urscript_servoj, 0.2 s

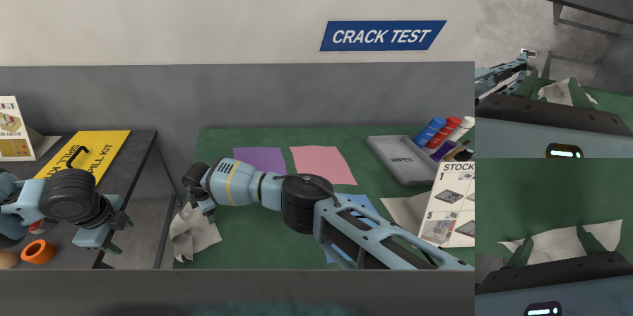R joints 72 -14 -96 49 -111 75 127, 427 119 14, 0 0 -100, -86 -51 0, 85. L joints 85 74 -96 137 73 -80 -25, 278 308 152, 0 1 -100, 100 1 0, 60. Torso joints 514. Base. Head 0 46. Camera 97 0 641, 70 0 -72, 0 -100 0
servoj([1.2573, -0.2509, -1.6742, 0.8566, -1.9289, 1.3004, 2.2161]) # right
rq_move(57) # right
servoj([1.4769, 1.2971, -1.6834, 2.3848, 1.2731, -1.3953, -0.4392]) # left
rq_move(115) # left
set_torso([0.514])
set_base([0.000, 0.000, 0.0000])
set_head([0.0017, 0.7986])

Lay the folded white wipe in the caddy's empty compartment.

servoj([1.2556, -0.2469, -1.6763, 0.8631, -1.9340, 1.2929, 2.2205]) # right
rq_move(62) # right
servoj([1.4781, 1.2974, -1.6823, 2.3847, 1.2740, -1.3958, -0.4398]) # left
set_head([-0.0001, 0.7986])
